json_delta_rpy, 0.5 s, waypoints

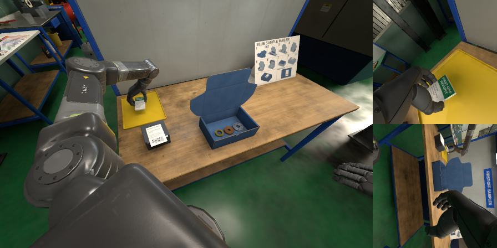R 469 -266 1009, 57 5 -82, -9 100 0, 57, tips 15 11 125, 21 83 126, 4 83 125, -12 83 122, -28 86 109. L 358 666 925, 0 0 -100, 78 -62 0, 52, tips 15 -12 124, 21 -79 125, 4 -80 125, -13 -77 121, -27 -74 109. Base. Head 39 49. Camera 58 51 1433, 50 41 -76, 63 -78 -1

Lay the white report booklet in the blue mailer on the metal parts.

{"right": {"position": {"x": -1.3, "y": -0.6, "z": 0.0}, "rotation": {"roll": 0.1, "pitch": -0.1, "yaw": 0.0}, "thumb": {"thumb_x": 0.1, "thumb_y": 0.1, "thumb_z": 0.0}, "index": {"index_x": 0.0, "index_y": 0.2, "index_z": 0.0}, "middle": {"middle_x": 0.0, "middle_y": 0.2, "middle_z": 0.0}, "ring": {"ring_x": 0.0, "ring_y": 0.2, "ring_z": 0.0}, "little": {"little_x": -0.1, "little_y": -0.1, "little_z": 0.0}}, "left": {"position": {"x": -9.4, "y": -101.6, "z": 50.6}, "rotation": {"roll": -0.1, "pitch": 0.0, "yaw": -15.3}, "grip": 0.39, "thumb": {"thumb_x": 1.0, "thumb_y": -21.0, "thumb_z": -3.0}, "index": {"index_x": -0.2, "index_y": 11.6, "index_z": -1.7}, "middle": {"middle_x": 0.2, "middle_y": 6.1, "middle_z": -0.8}, "ring": {"ring_x": 0.3, "ring_y": 1.3, "ring_z": -0.3}, "little": {"little_x": -0.1, "little_y": 0.2, "little_z": 0.0}}, "head": {"pan": -0.2, "tilt": 0.0}}
